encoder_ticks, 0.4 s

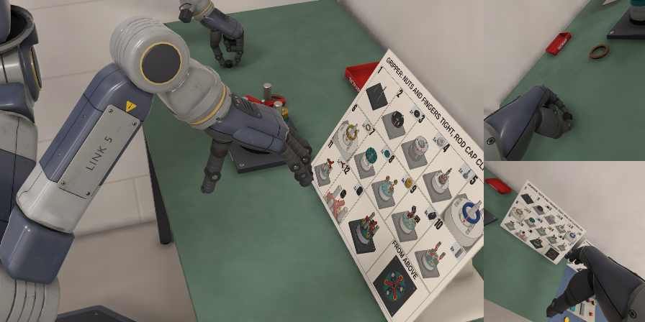R joints 90 71 -50 118 77 -98 15, 375 -379 327, 0 0 -100, 100 0 0, 96, tips 15 -12 123, 21 106 124, 4 106 125, -13 107 122, -28 104 102. L joints 68 72 -109 64 103 -31 -34, 547 410 18, 0 0 -100, -95 33 0, 6, tips 15 -33 125, 15 -63 125, 6 -44 72, -10 -40 63, -21 -39 57. Torso joints 658. Base. Camera 199 -973 865, 20 74 -64, 96 -28 -2
3074,2854,1480,3391,2927,929,2217,96,15,-12,123,21,106,124,4,106,125,-13,107,122,-28,104,102,2825,2862,804,2772,3217,1696,1661,6,15,-33,125,15,-63,125,6,-44,72,-10,-40,63,-21,-39,57,658,0,0,2048

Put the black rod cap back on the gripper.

3074,2854,1480,3391,2927,929,2217,96,15,-12,123,21,106,124,4,106,125,-13,107,122,-28,104,102,2826,2863,806,2771,3218,1693,1660,0,15,-42,122,16,-55,124,6,-44,67,-10,-41,58,-21,-40,54,658,0,0,2048
